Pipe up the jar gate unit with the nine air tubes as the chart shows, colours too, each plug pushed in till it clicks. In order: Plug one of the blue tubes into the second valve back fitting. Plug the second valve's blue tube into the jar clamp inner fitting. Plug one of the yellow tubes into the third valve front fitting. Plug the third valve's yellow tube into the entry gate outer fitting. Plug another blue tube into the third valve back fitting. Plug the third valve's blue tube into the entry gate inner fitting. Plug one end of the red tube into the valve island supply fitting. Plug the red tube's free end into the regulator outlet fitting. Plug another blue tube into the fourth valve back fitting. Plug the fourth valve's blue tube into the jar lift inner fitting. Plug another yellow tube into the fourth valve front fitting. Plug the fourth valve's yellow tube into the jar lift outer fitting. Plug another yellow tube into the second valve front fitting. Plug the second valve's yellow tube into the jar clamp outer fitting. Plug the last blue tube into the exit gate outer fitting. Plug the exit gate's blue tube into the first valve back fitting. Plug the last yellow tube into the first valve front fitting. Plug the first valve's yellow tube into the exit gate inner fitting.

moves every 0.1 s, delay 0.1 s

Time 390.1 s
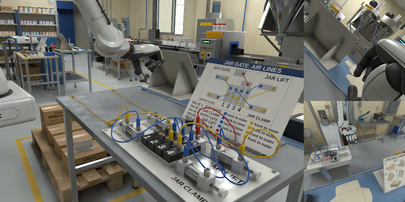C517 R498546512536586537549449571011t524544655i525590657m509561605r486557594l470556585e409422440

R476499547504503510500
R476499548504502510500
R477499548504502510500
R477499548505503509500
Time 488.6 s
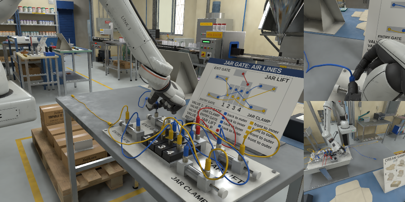C517 R505574481466580549583501556000t526552655i526579657m509564589r486562579l468559572e439443426

R499502500
R499502500
hold
Rt501512494i502490495
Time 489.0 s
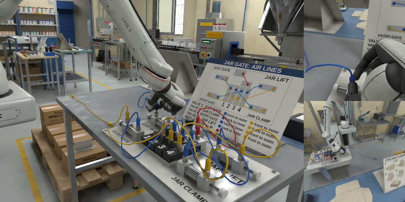C517 R505575481466580549583501556000t526552655i526579657m509564589r486562579l468559572e440444426

Rt501514492i502488493r499500500
Rt502516491i503486492
R499500500t502520489i504483490
R499503500t502516492i503486493
R499506499t501512494i502490495m500501499r500500499l500501499
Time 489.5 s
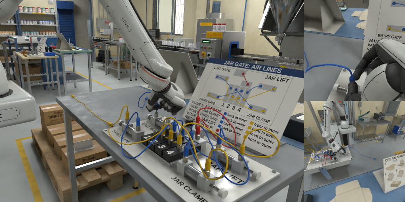C517 R505576481466580549583501556000t526552655i526579656m509564589r485562579l468559572e440444426

R498508499t501514493i502488494l501500500
R498509500t501516491i502486492m501500500
R498511500t501518490i503484491m500499501r500500501
R498512500t501520489i504482489
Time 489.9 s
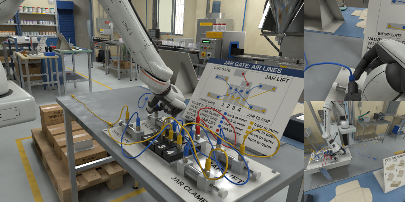C517 R505578481466580549583500556000t527552654i526579656m510564588r485561578l468559571e441445426

Rt501522488i504480488
Rt500522489i504479487
hold
hold
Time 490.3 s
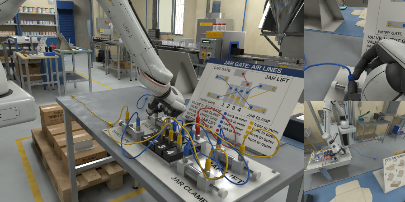C517 R505579481467580549583500556000t528552654i527579656m509564589r485561579l469559572e442446426

R497505501
hold
R497505501500500500500
R498502501
R498499500
R499497500
R499496500501500500500
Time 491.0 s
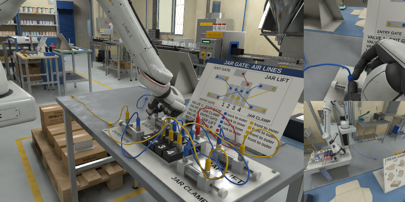C517 R505579480467580549583500556000t527552654i528579657m509564589r485561579l469559572e442446426

R499496500
hold
hold
Rt503521488i503478485
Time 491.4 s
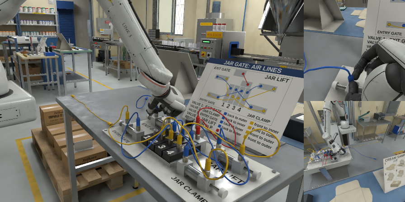C517 R505579481466580550583500556000t525553654i528580657m509564589r485561579l469559572e442446426

R500499500
R499503501499500500500
R498506501
R498507501
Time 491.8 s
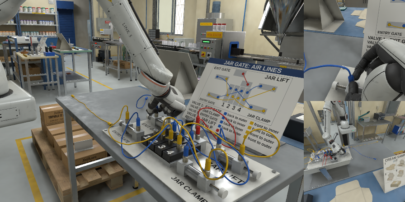C517 R505579481466580550583500556000t526552654i526579657m509564589r485561579l469559572e442446426

hold
hold
Rt502522488i504480487
hold
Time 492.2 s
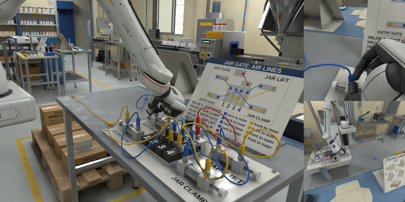C517 R505579481467580549583500556000t527552654i526579656m509564589r485561579l469559572e442446426

hold
R498504500500500500500t501512494i502489494
R498502500t500500501i501500500l500500501
R498501500t500499500i500501500l500500501
